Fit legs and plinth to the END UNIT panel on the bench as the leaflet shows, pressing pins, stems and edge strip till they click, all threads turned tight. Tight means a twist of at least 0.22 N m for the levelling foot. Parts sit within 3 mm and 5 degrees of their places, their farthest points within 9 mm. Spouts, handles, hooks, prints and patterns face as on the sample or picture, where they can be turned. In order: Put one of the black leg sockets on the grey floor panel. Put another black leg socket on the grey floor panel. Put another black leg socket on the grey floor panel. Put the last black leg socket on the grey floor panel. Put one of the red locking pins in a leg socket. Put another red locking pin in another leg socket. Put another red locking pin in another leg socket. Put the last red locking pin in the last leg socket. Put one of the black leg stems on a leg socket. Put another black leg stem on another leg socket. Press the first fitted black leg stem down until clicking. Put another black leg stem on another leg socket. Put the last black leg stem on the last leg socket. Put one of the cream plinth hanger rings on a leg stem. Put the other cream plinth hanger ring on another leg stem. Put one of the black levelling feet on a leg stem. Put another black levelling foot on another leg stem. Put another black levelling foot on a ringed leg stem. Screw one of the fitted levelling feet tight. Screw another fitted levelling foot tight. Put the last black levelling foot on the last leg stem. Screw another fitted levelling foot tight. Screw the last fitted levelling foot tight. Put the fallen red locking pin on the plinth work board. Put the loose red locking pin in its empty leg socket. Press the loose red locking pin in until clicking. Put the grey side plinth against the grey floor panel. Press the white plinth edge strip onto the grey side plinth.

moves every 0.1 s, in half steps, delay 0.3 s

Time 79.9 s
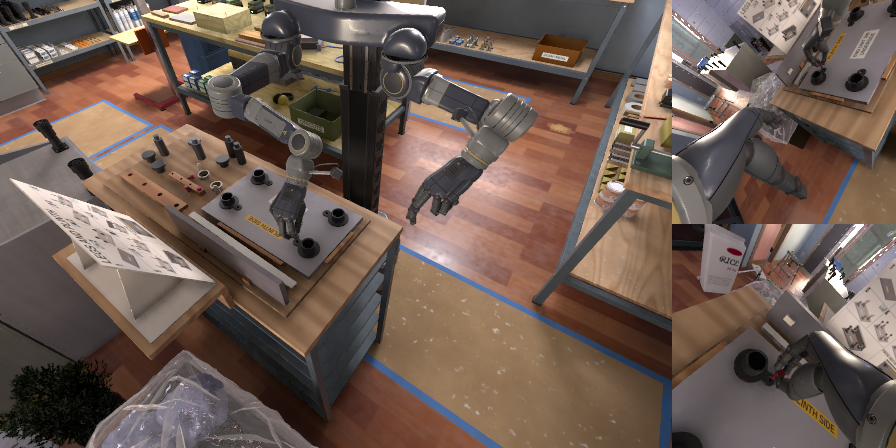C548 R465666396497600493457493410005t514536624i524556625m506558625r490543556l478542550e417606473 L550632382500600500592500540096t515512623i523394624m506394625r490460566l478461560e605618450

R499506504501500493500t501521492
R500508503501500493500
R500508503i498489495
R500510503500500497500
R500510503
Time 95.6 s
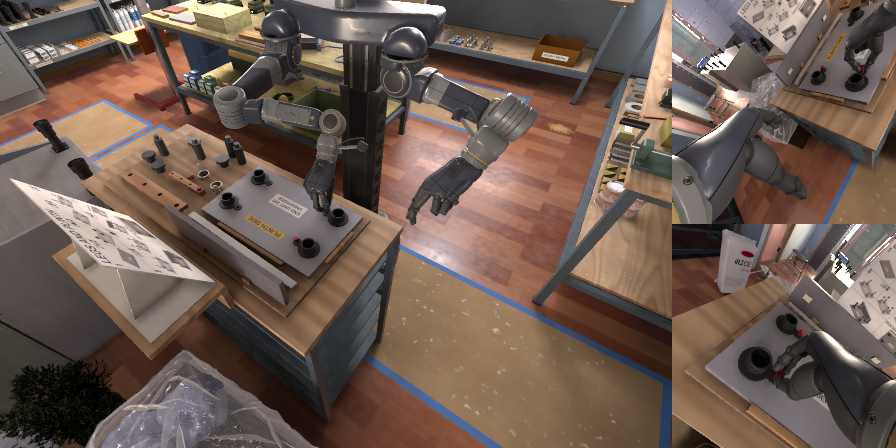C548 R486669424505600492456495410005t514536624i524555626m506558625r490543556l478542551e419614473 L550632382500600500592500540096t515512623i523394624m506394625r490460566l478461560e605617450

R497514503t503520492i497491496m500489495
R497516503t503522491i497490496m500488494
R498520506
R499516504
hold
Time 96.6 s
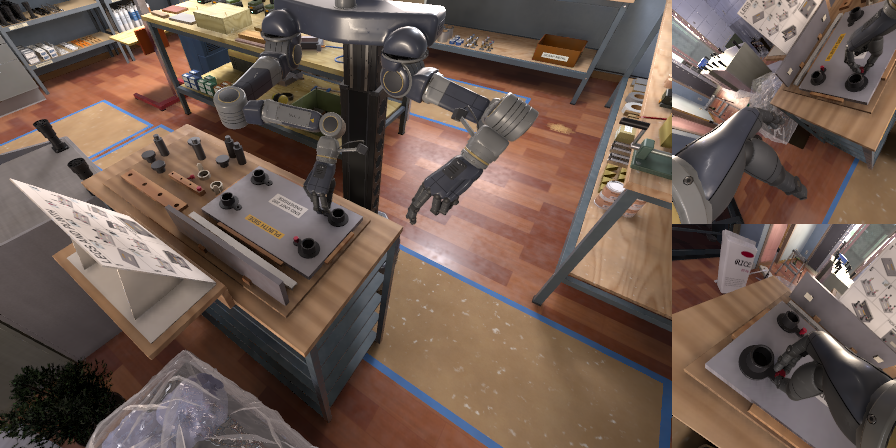C548 R486671424505600492456495410005t514537624i524555625m507558625r490543556l478542551e419615473 L550632382500600500592500540096t515512623i523394624m506394625r490460566l478461560e605617450

Rt500498500i500502500m500502500
Rt500497500i500503500m500503500
Rt500496500i500504500m500504500
R497496503t501496500i500508500m500505500r500500503l500499504
R497486503m500503500r500499503l500499503
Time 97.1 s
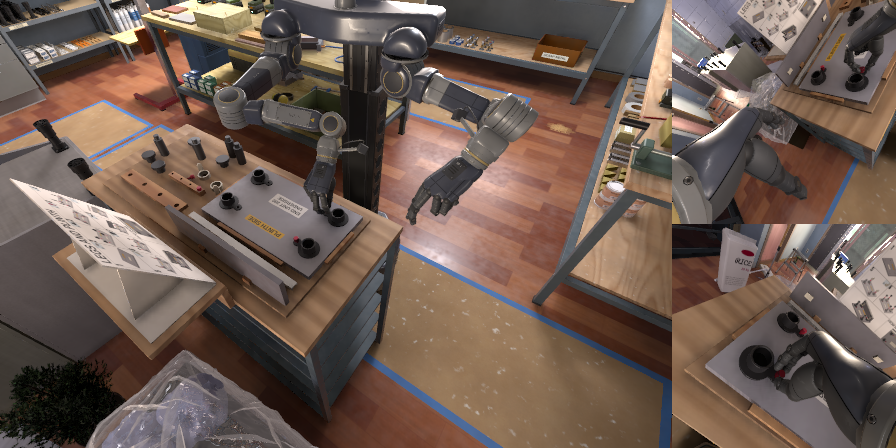C548 R486671424505600493456496410010t513534624i524557626m507561625r490543556l478542551e420615473 L550632382500600500592500540096t515512623i523394624m506394625r490460566l478461560e605617450

R495474503t501497500r500498507l501498506
R477468509499498502500t501498500r500499504l501499503e478480508
R453470516499496502500r500500504l500500503e458476519
R427480522502494501500r500500502l500500502e428482539
R407490527502490501500r500500502e412492559
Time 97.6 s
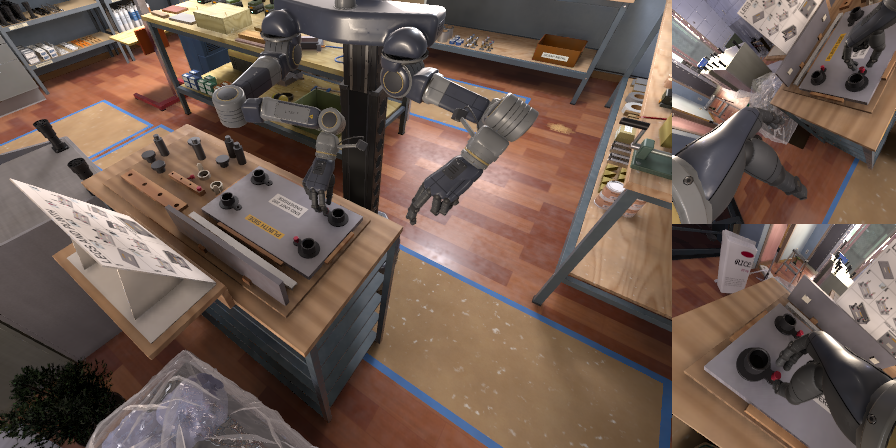C548 R485667424505600492456495410021t514529624i524565626m507565625r490541561l478540556e419614473 L550632382500600500592500540096t515512623i523394624m506394625r490460566l478461560e605617450

R399494530499490502500r500500502e407494574
R398494532499490502500l501500501e412486583
R398492532500490503500r500499501e422486591
R398492532500492503500r500499501e427486600
R398494532500492503500e438486605
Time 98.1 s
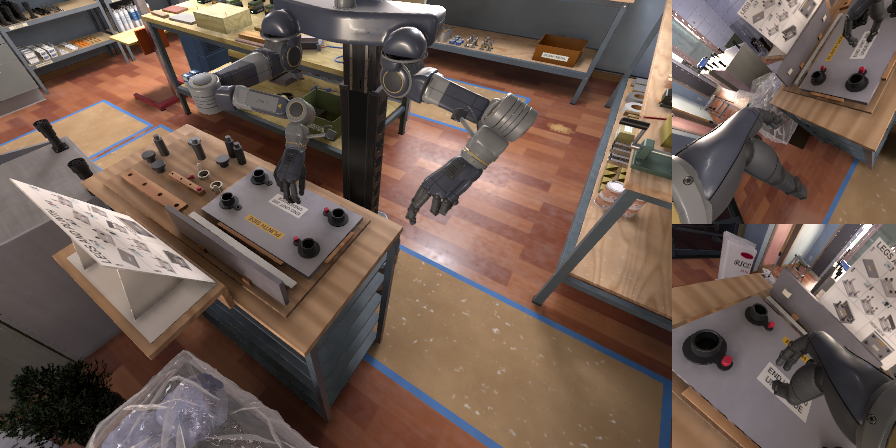C548 R462663430504600492463494407022t515529624i524565626m507565625r490541565l478539559e399609486 L550632382500600500592500540096t515512623i523394624m506394625r490460566l478461560e605617450

R396494531500490503500e449488611
R396492531502490501500e458486616
R398494532502492501500e468482614
R399494530499492502500e480480608
R396494531500490503500e491480602 Le500498497
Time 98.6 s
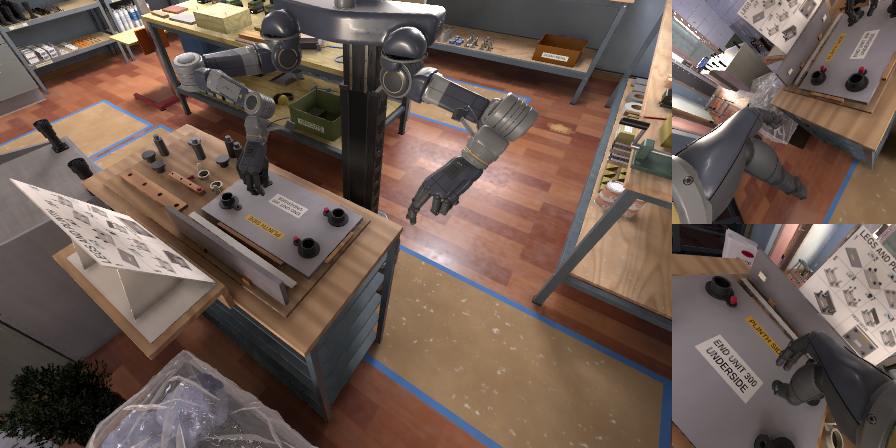C548 R434662438502600493472494404022t515529624i524565626m507565625r490540566l479539559e380605514 L550632382500600500592500540096t515512623i523394624m506394625r490460566l478461560e605617450

R396494531500490503500e500478591
R398496529499490502500e506480580
R403498529499492502500
R409504528500492503500
R419514526500492503500
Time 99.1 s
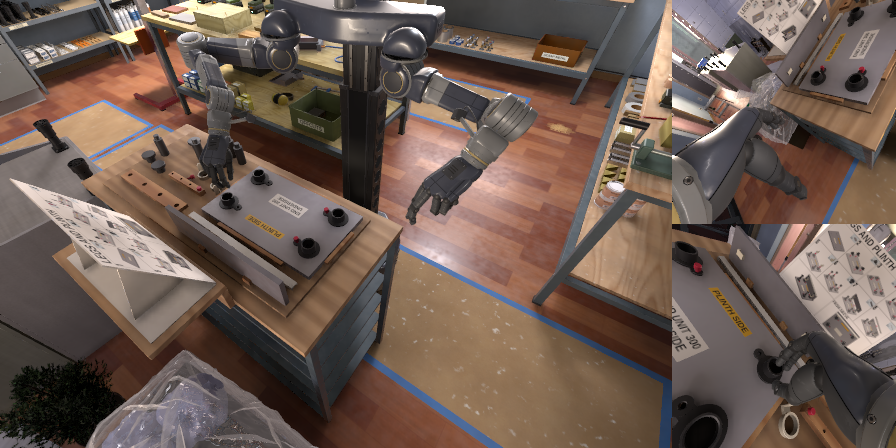C548 R406660446501600493481494402022t515529624i524565626m507565625r490540566l479539559e376600544 L550632382500600500592500540096t515512623i523394624m506394625r490460566l478461560e605617450

R427524522500492503500e505516528
R441526518500494503500e503518521
R454522514499496502500e501518514
R471514510
R482506509500498503500
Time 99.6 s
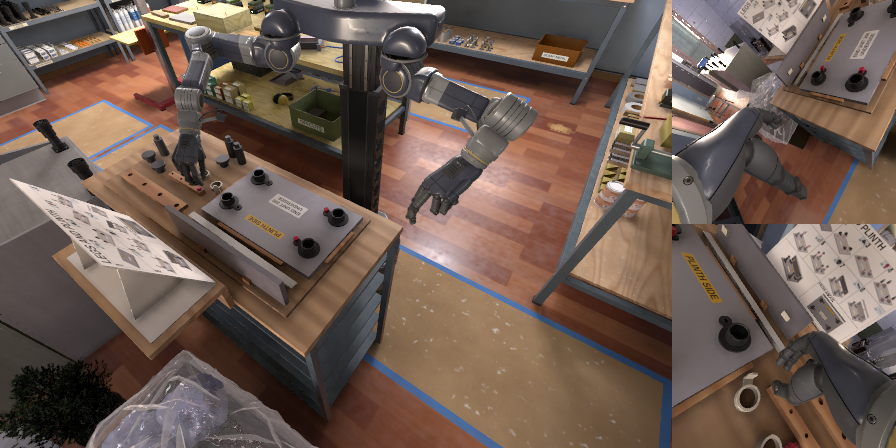C548 R383664453500600493488493401022t515529624i524565626m507565625r490540566l479539559e378600558 L550632382500600500592500540096t515512623i523394624m506394625r490460566l478461560e605617450

R492502506
R497502503
R499500502
hold
hold
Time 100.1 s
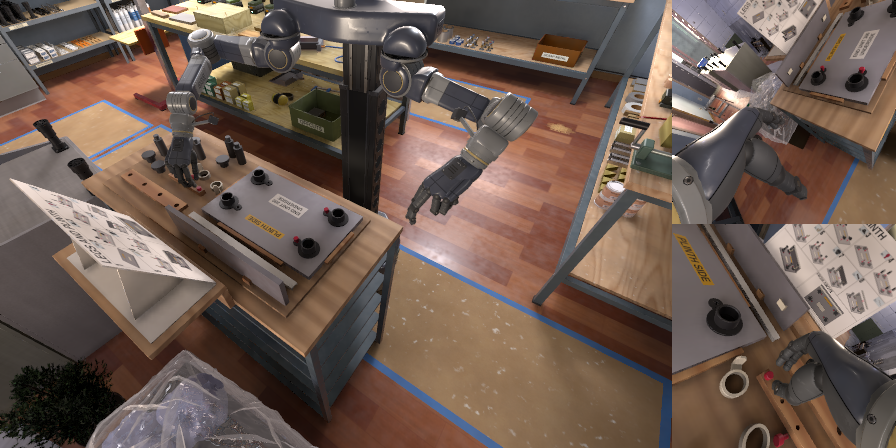C548 R377667455499600493490493401022t515529624i524565626m507565625r490540566l479539559e378604561 L550632382500600500592500540096t515512623i523394624m506394625r490460566l478461560e605617450

hold
hold
hold
R502500501
hold
hold
R502498501
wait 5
R503506503
R506512502
R509520502
R510524501
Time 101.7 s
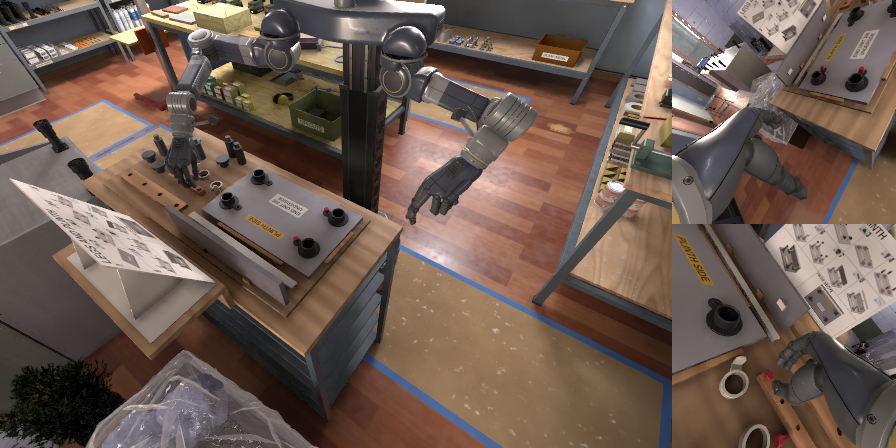C548 R377667454499600493490493401022t515529624i524565626m507565625r490540566l479539559e378604561 L550632382500600500592500540096t515512623i523394624m506394625r490460566l478461560e605617450

R507522501
R502516501t500504500i500495500m500496500
R499508502i500494500m500495500
R500502503t500504500i500494500
Rt500504500i500494500m500495500
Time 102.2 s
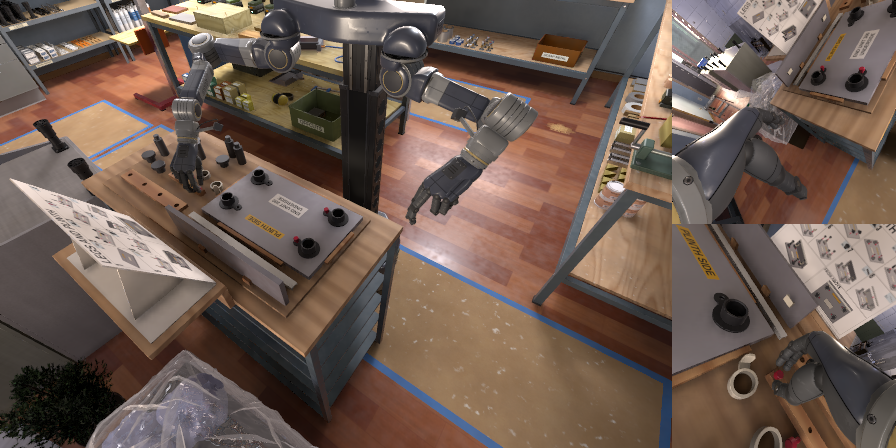C548 R378673454499600493490493401022t515529624i524565626m507565625r490540566l479539559e378607560 L550632382500600500592500540096t515512623i523394624m506394625r490460566l478461560e605617450

Rt500504500i500494500m500495500
Rt500504500i500493499m500495500
Rt500501500i499497499m500499500
Rt501508497i499496498m499497498r500500499l500500499
Rt502515495i498494497m499495497r500500497l500500497
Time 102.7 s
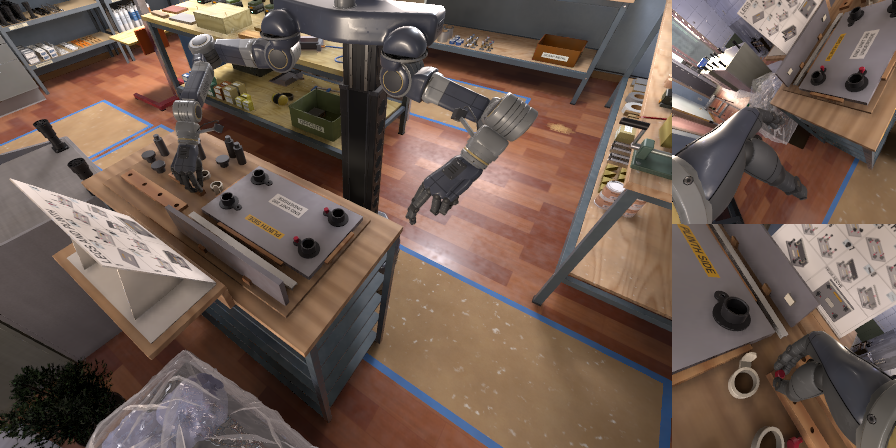C548 R378673454499600493490493401009t515533625i524557626m507558626r490540566l479539559e378607560 L550632382500600500592500540096t515512623i523394624m506394625r490460566l478461560e605617450

Rt502518493i498491496m499493496
Rt501512496i498493498m500496498r500500497l501500497
Rt500512496m500496498r500500497
Rr500500497l501501498
Rt500514496m500495498r500500497l500500498
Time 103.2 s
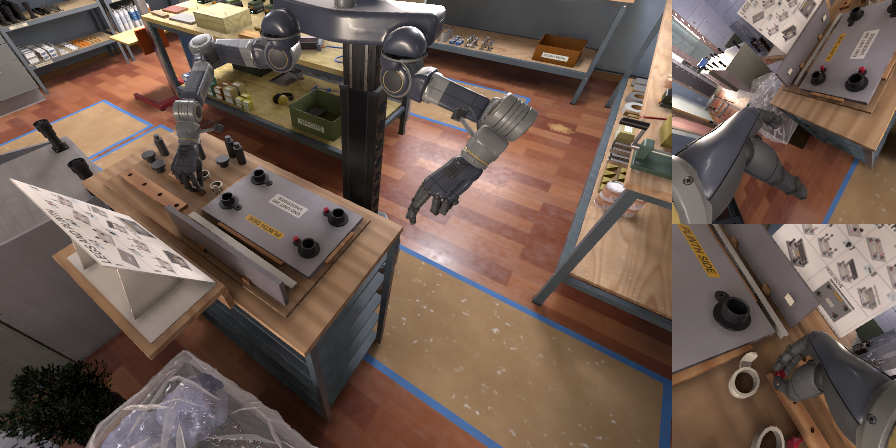C548 R378673454499600493490493401006t516535624i524555625m506557624r490540563l479540557e378607560 L550632382500600500592500540096t515512623i523394624m506394625r490460566l478461560e605617450

Rt500516494i498493497m500494497r500500497l500500498
R499498502t500517494l500500498
R499488502r499501498l500501498
R500476500t500516494e498482499
R503464500e498476496
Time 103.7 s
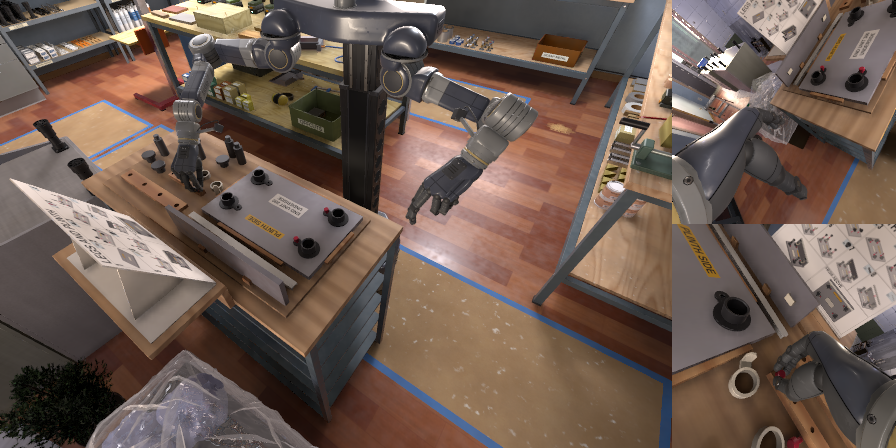C548 R379673454499600493490493401006t516535624i524555625m506557624r491540559l479540553e378607560 L550632382500600500592500540096t515512623i523394624m506394625r490460566l478461560e605617450

R511456496m499493497r500501499l500501499e497476495
R530452486e496470486
R547454474e493466471
R566460461m500492497r500502499e491468451
R580468455e492470438
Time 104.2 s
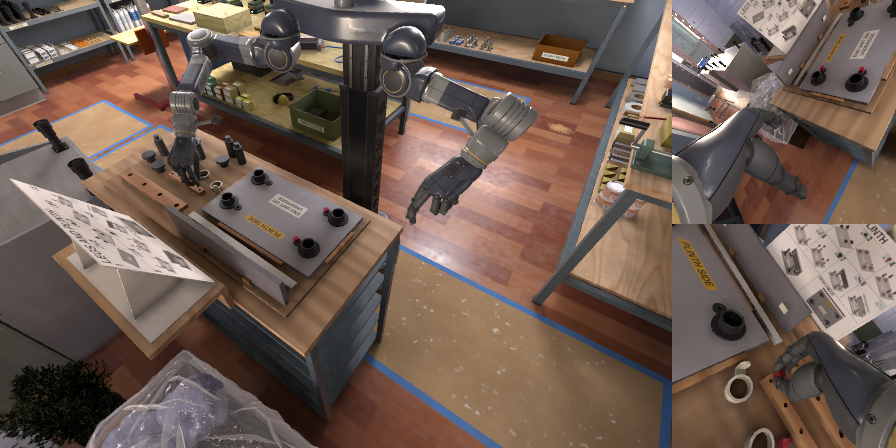C548 R380665453499600493490493401006t515536624i524555625m506558625r490541557l478541551e378603560 L550632382500600500592500540096t515512623i523394624m506394625r490460566l478461560e605617450

R588482451e492480428
R588494451e495492418
R581512456500500497500e497510422
R572526461e501522428
R550532471
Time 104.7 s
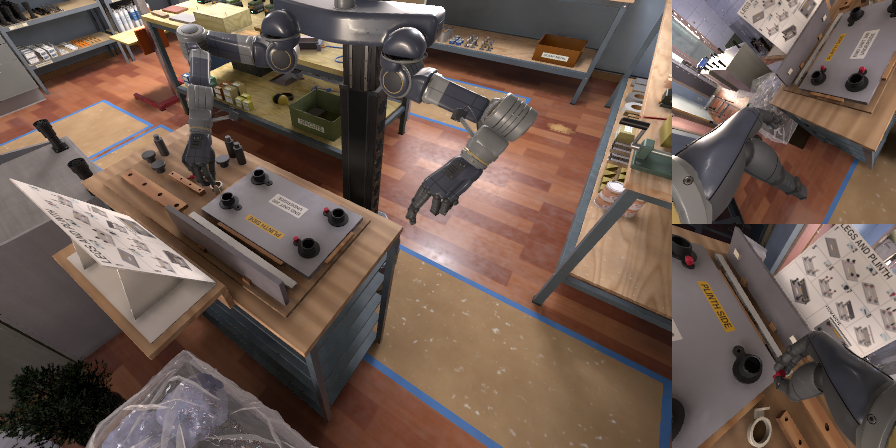C548 R400657441498600493490493401006t515536624i523555625m506558625r490543556l478542551e376595546 L550632382500600500592500540096t515512623i523394624m506394625r490460566l478461560e605617450

R530530483
R516522493
R508514499
R504508501
R502504501
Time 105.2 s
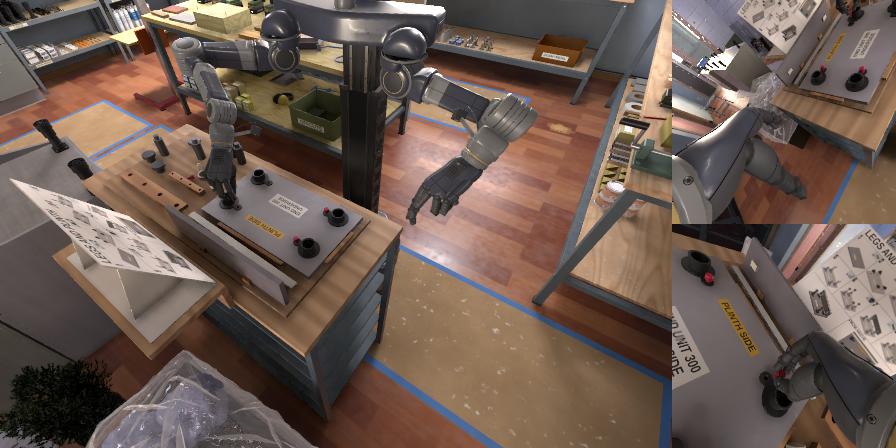C548 R415664432500600493490493401006t515536624i523555625m506558625r490543556l478542551e376599529 L550632382500600500592500540096t515512623i523394624m506394625r490460566l478461560e605617450

hold
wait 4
R497500503
hold
hold
hold
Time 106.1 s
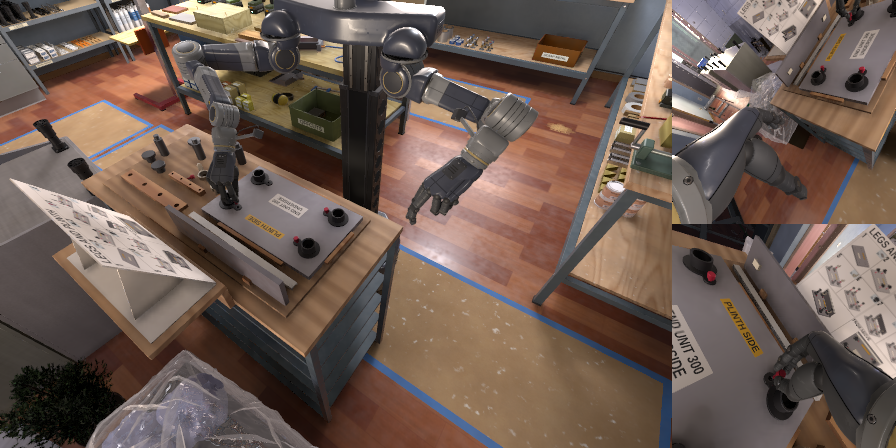C548 R416666432500600493490493401006t515536624i523555625m506558625r490543556l478542551e377602528 L550632382500600500592500540096t515512623i523394624m506394625r490460566l478461560e605617450

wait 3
R500502503501500498500t501519493i498490496m499490495
R502504501503500497500m499489495
R500506500505500494500
R500508500505500491500t502520492m500489495
R502508501
R500510503
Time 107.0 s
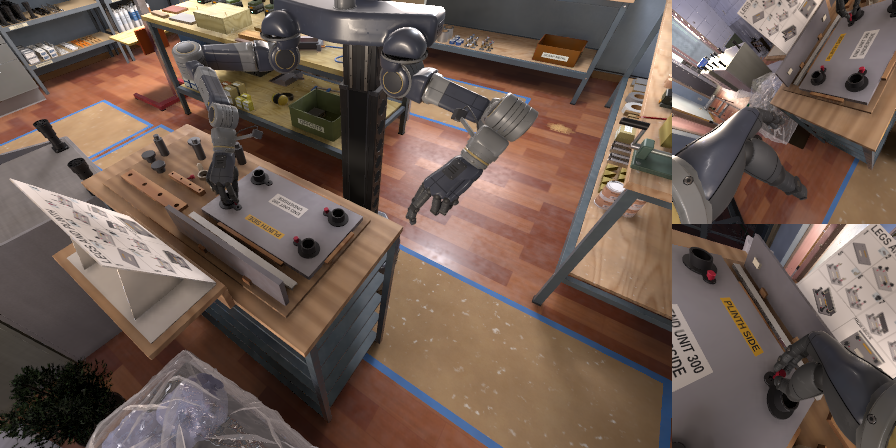C548 R415666432501600494490494401005t514536624i524555625m505558625r490543556l478542551e377602528 L550632382500600500592500540096t515512623i523394624m506394625r490460566l478461560e605617450

R500508503
R500506503
R500504503e501496496
hold
hold
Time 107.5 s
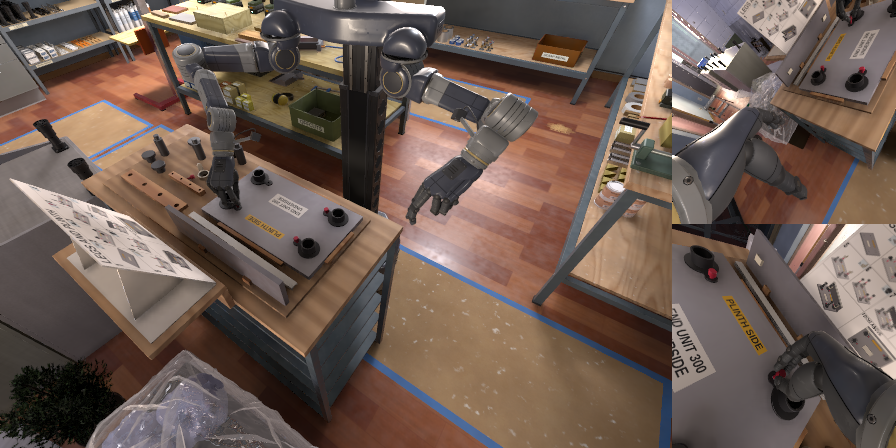C548 R416669432505600496490497401005t514536624i524555625m505557625r490543556l478542551e377603527 L550632382500600500592500540096t515512623i523394624m506394625r490460566l478461560e605617450

hold
R497504503
R497510503
R497512503
R499514504
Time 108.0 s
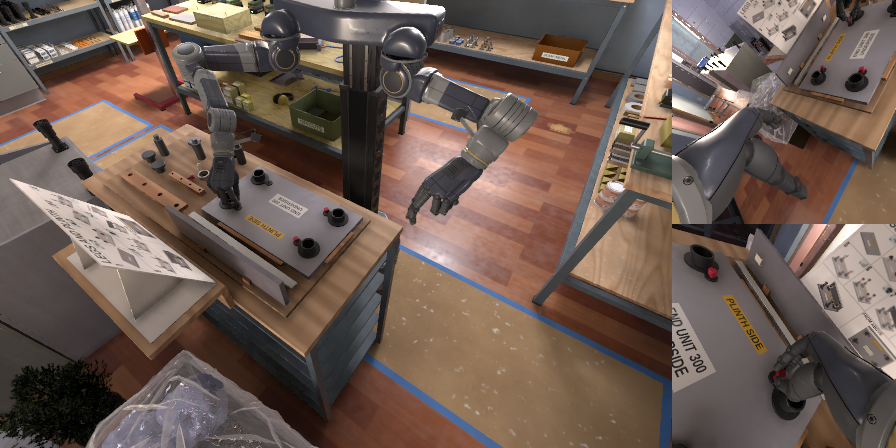C548 R416669432505600496489497401005t514536623i524555625m505557625r490543556l478542551e377603527 L550632382500600500592500540096t515512623i523394624m506394625r490460566l478461560e605617450

R497518503
R497520503
Rt501519493i498490496
hold
hold
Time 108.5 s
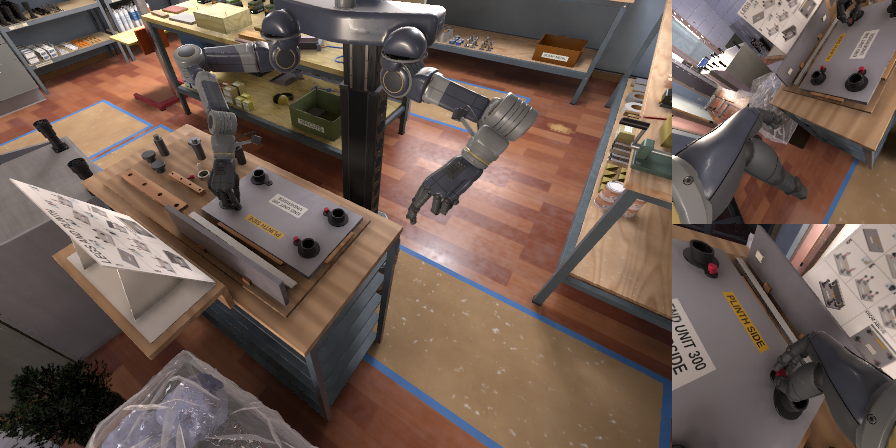C548 R415672432505600496490496401004t514537623i524554625m505557625r490543556l478542551e377604527 L550632382500600500592500540096t515512623i523394624m506394625r490460566l478461560e605617450

R500506503
R500500503t501514495i498493497m500491496
R500498503t500505499i499498499m500497499
R500496503t500499500i500501500m500501500
R500496503t500498500i500502500m500502500
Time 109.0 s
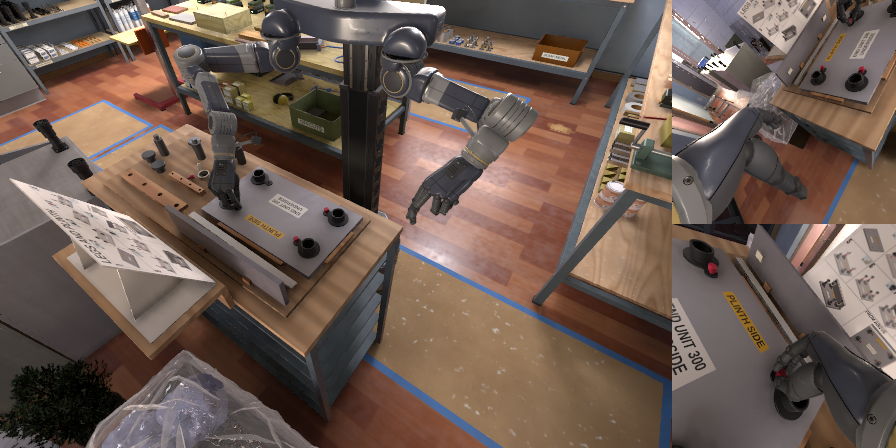C548 R415672432505600496489497401004t514537623i524554625m505557625r490543556l478542551e377605527 L550632382500600500592500540096t515512623i523394624m506394625r490460566l478461560e605617450

Rt500497500i500503500m500503500
Rt500497500i500504500m500504500
R500496503t501496500i500509500m500505500r500498504l500498504
R500490503i499507500m501503500r500499504l500499503
R500480503i499504500r500498507l501498506
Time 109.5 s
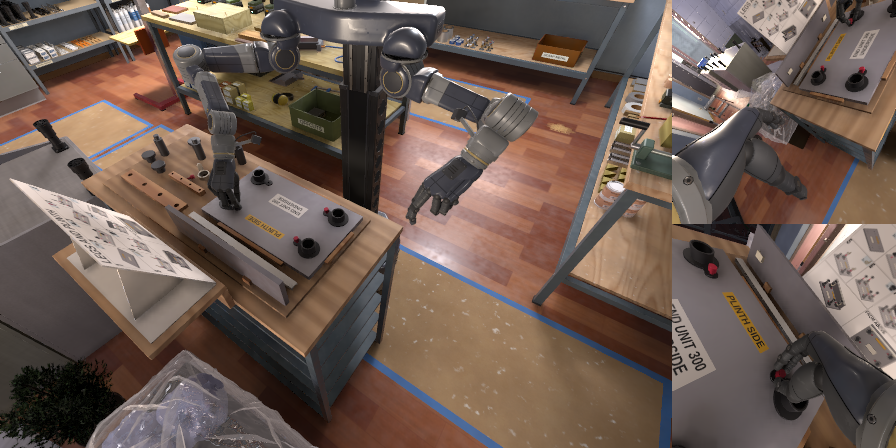C548 R415671432505600496489497401011t514533624i525557625m505561625r490543556l478542551e377604527 L550632382500600500592500540096t515512623i523394624m506394625r490460566l478461560e605617450

R500466503
R500456503r500500503l500500503e503468497
R502462501r500500502l500500502
R500474500t500499501r500500502l500500502
R499486502
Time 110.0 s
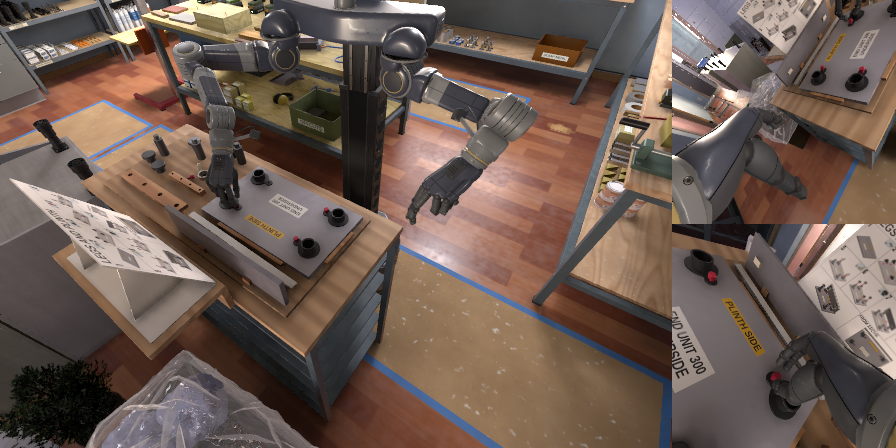C548 R416666432505600496489497401020t515530624i524564625m506565625r490540563l479539557e377602528 L550632382500600500592500540096t515512623i523394624m506394625r490460566l478461560e605617450

Rr500500501
hold
hold
Rt500499500i500502501m500499500
Rt500491502i499512503m499492494
Rt500476502i497526502m499481477
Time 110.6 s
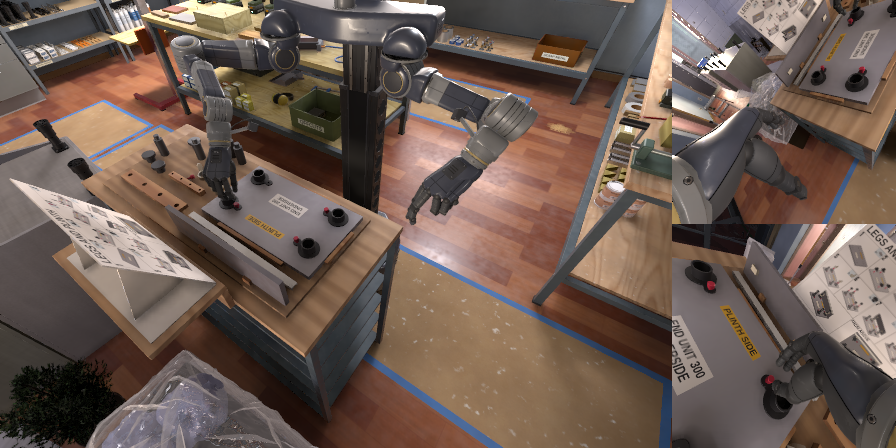C548 R415661432505600496489497401021t515529625i524564625m506565625r490540566l479539559e377598528 L550632382500600500592500540096t515512623i523394624m506394625r490460566l478461560e605617450

Rt501466499i496534498m500481461
Rt501469496i493528495m501490460
Ri494515496m501497477
hold
Rm500500496
hold
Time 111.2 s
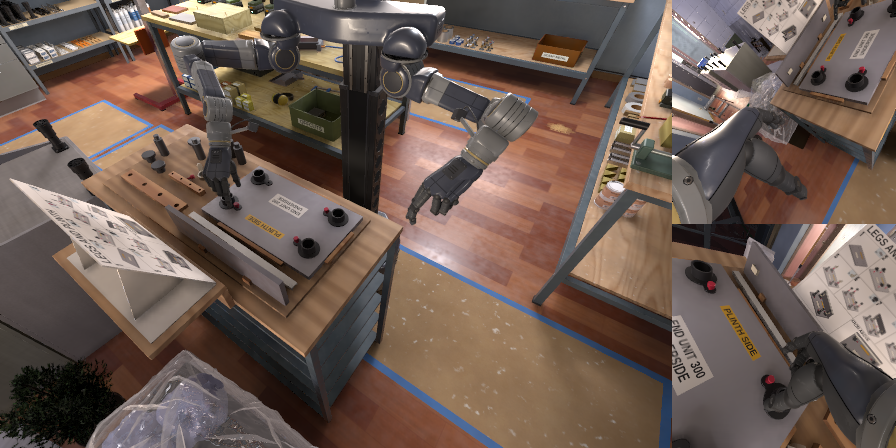C548 R416661432505600496489497401060t515496625i519600625m506543586r490540566l479539559e377598528 L550632382500600500592500540096t515512623i523394624m506394625r490460566l478461560e605617450

hold
R498498506500504500500t500511502i500488502
R494498508500510500500t500518502i500482502
R487498513500518500500i500484501
R482500519500528500500t500511500i500489500
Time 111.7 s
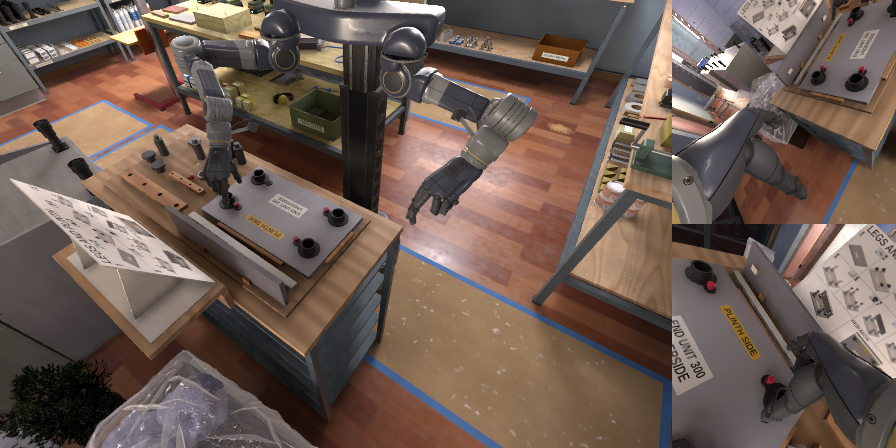C548 R416661432505600496489497401072t515488623i515606624m506543575r490540566l479539559e377598528 L550632382500600500592500540096t515512623i523394624m506394625r490460566l478461560e605617450

R478500523502534501500t500511500i500489500e500494503
R474500525502536501500t500513500i500488500e500492503
R474500525500536500500t500511500i500488500e502494501
R475500526501536498500t500509500i500488500
R474500525503536500500t500509500i500494500
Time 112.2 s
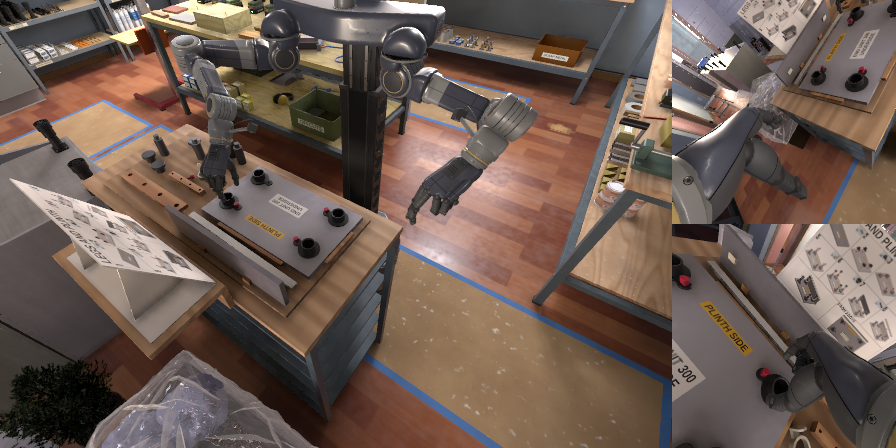C548 R412661435504600496469497405039t515509625i515583626m506543575r490540566l479539559e376597530 L550632382500600500592500540096t515512623i523394624m506394625r490460566l478461560e605617450

R475500524502538501500t500501500i500498500
R478498523502538501500t500506498i500492498m500500499
R477498525502536501500t500504500i500498500m500501500
R475500524500536500500t500508498i500493498m500500499e502496491
R475500524500536500500t501514496i502487496m500500497r500500497l500500497
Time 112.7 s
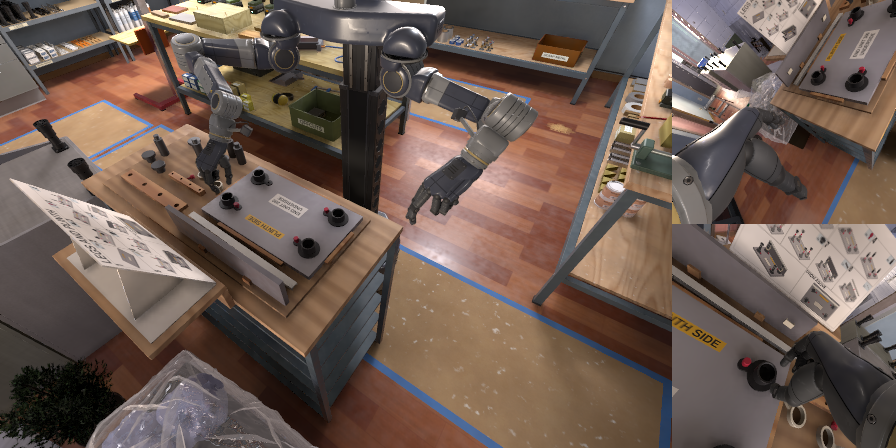C548 R404661442502600496438498421018t515523625i515569626m506543575r490540566l479539559e376597530 L550632382500600500592500540096t515512623i523394624m506394625r490460566l478461560e605617450

R474500525503536500500t500499500i500502500m500500501r500500501l501500500
R474500525503538500500i499507502r500500501l500500501
R475500524502538501500m500500502
R477500525502536501500e503498487
R477500525500536500500e503494490
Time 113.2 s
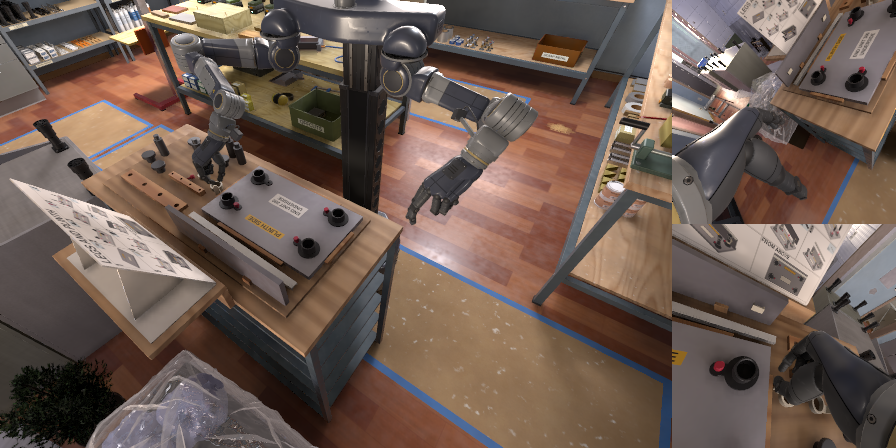C548 R398661448501600496415499447001t516534622i517558623m506543572r490540564l479539558e377597529 L550632382500600500592500540096t515512623i523394624m506394625r490460566l478461560e605617450

R474498525500538500500e502504491
R474500525503538500500e502508488
R475500524503536500500e501504493
R476502522500536500500e502506491
R478500520500536500500
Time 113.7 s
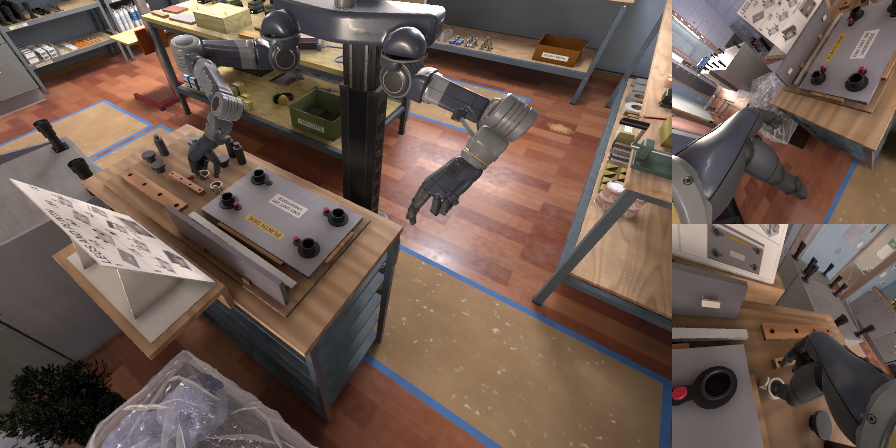C548 R391661454500600497402499481013t515527624i515566625m506543575r490540566l478539560e377597527 L550632382500600500592500540096t515512623i523394624m506394625r490460566l478461560e605617450

R479502522502536501500e502500488
R478504523502536501500e506480484
R475502524501536498500e505468491
R474504525501536498500e504472495
R473506527500536500500e504480495
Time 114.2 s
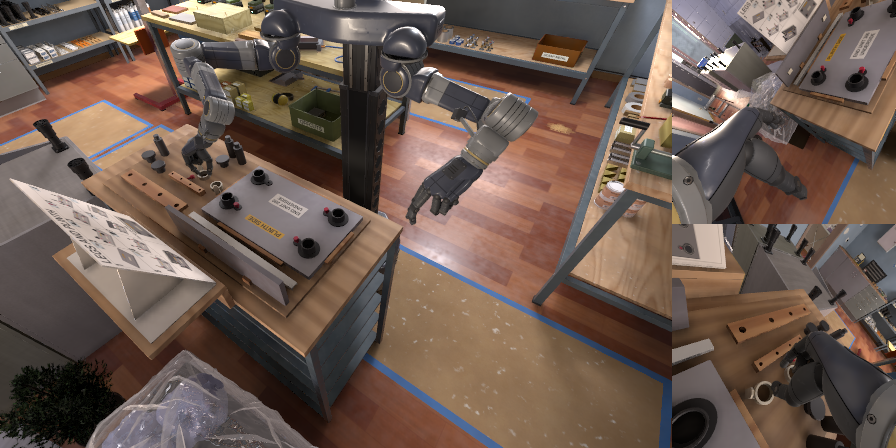C548 R384662460499600498401499516013t515527624i515566625m506543575r490540566l478539560e377598525 L550632382500600500592500540096t515512623i523394624m506394625r490460566l478461560e605617450

R473508527500536500500e504480495
R473508527501536498500e503488497
R475510524501536498500e501502496
R476510522500536500500e503496490
R479510519500536500500e503492490
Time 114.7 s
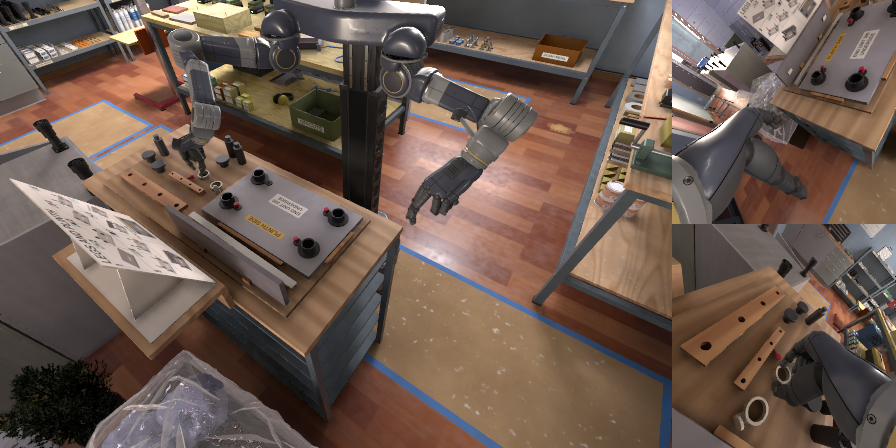C548 R377664466499600499413500549013t515527624i515566625m506543575r490540566l478539560e378591524 L550632382500600500592500540096t515512623i523394624m506394625r490460566l478461560e605617450

R484506516500532500500e502500491
R487508515501526498500
R483510517500522500500
R481514520500518500500
R485516518500516500500
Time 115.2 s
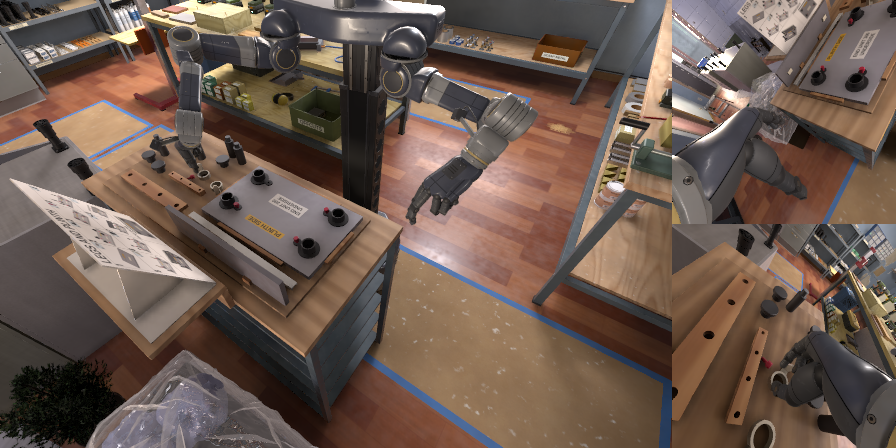C548 R371666471499600500434500575013t515527624i515566625m506543575r490540566l478539560e379590523 L550632382500600500592500540096t515512623i523394624m506394625r490460566l478461560e605617450

R490514512500516500500
R494512508
R496512505
R499508504500500500500
R500504503
